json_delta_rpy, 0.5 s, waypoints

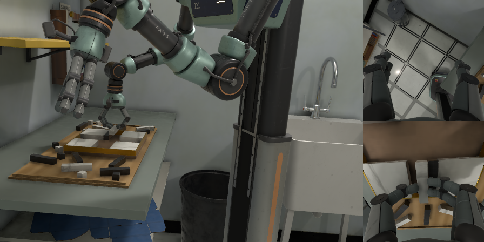R 285 -433 62, 0 0 -100, 88 -47 0, 14, tips 0 -17 130, 12 14 131, -12 14 131. L 545 243 289, 36 16 -92, 3 -99 -16, 126, tips 0 75 145, 12 -74 147, -12 -74 147. Base. Camera 614 866 410, -43 -88 -22, -90 42 6

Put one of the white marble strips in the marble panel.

{"right": {"position": {"x": 0.8, "y": -2.3, "z": -19.4}, "rotation": {"roll": 0.1, "pitch": 0.1, "yaw": 0.0}, "grip": 0.00, "thumb": {"thumb_x": 0.0, "thumb_y": 10.4, "thumb_z": -6.3}, "index": {"index_x": 0.0, "index_y": -8.8, "index_z": -4.3}, "middle": {"middle_x": 0.0, "middle_y": -8.8, "middle_z": -4.3}}, "left": {"position": {"x": 0.2, "y": 0.1, "z": -0.2}}, "base": {"forward": -0.2, "left": 0.0, "turn_left": 0.0}}
